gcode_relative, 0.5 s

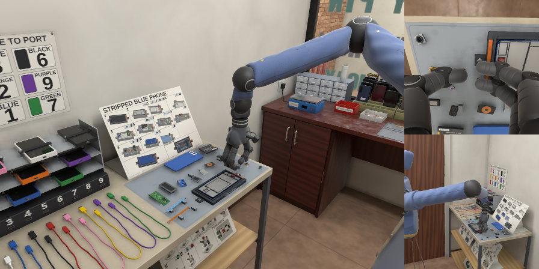R 748 -188 34, 0 0 -100, -6 100 0, 12, tips 0 -18 159, 15 16 160, -15 17 160. Base. Camera 84 557 636, 69 -58 -42, -65 -76 -1

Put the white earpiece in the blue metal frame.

G91 G1 X16.2 Y-24.5 Z-11.9 A-0.1 B-0.2 C-5.5 S12.2
